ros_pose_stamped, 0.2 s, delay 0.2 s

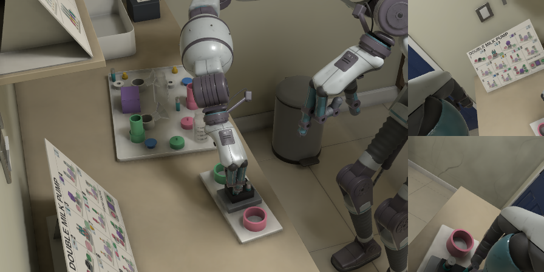R 734 77 92, -1 5 -100, 26 96 4, 0, tips 21 46 153, 24 74 154, 9 56 78. L 645 295 413, 0 0 -100, -100 0 0, 83, tips 22 14 152, 22 -126 154, 8 -54 93. Base. Camera 1371 1058 1213, -38 -67 -64, -87 50 -1
right_pose: {position: {x: 0.7335, y: 0.0772, z: 0.0915}, orientation: {x: -0.131, y: -0.991, z: -0.024, w: 0.009}}
right_gripper: {position: 0.0000}
right_thumb: {thumb_x: 0.0213, thumb_y: 0.0455, thumb_z: 0.1526}
right_index: {index_x: 0.0241, index_y: 0.0736, index_z: 0.1543}
right_middle: {middle_x: 0.0089, middle_y: 0.0561, middle_z: 0.0784}
left_pose: {position: {x: 0.6446, y: 0.2953, z: 0.4133}, orientation: {x: -0.707, y: 0.707, z: -0.002, w: 0.001}}
left_gripper: {position: 0.0831}
left_thumb: {thumb_x: 0.0215, thumb_y: 0.0138, thumb_z: 0.1519}
left_index: {index_x: 0.0219, index_y: -0.1255, index_z: 0.1541}
left_middle: {middle_x: 0.0081, middle_y: -0.0539, middle_z: 0.0931}
base: {forward: 0.0000, left: 0.0000, turn_left: 0.000}

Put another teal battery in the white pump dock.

right_pose: {position: {x: 0.7336, y: 0.0770, z: 0.0822}, orientation: {x: -0.131, y: -0.991, z: -0.024, w: 0.009}}
right_gripper: {position: 0.0003}
right_thumb: {thumb_x: 0.0229, thumb_y: 0.0571, thumb_z: 0.1487}
right_index: {index_x: 0.0257, index_y: 0.0615, index_z: 0.1504}
right_middle: {middle_x: 0.0089, middle_y: 0.0555, middle_z: 0.0790}
left_pose: {position: {x: 0.6443, y: 0.2951, z: 0.4133}, orientation: {x: -0.707, y: 0.707, z: -0.002, w: 0.001}}
left_gripper: {position: 0.0834}
left_thumb: {thumb_x: 0.0215, thumb_y: 0.0137, thumb_z: 0.1519}
left_index: {index_x: 0.0217, index_y: -0.1296, index_z: 0.1525}
left_middle: {middle_x: 0.0081, middle_y: -0.0539, middle_z: 0.0930}
base: {forward: -0.0001, left: 0.0000, turn_left: 0.000}
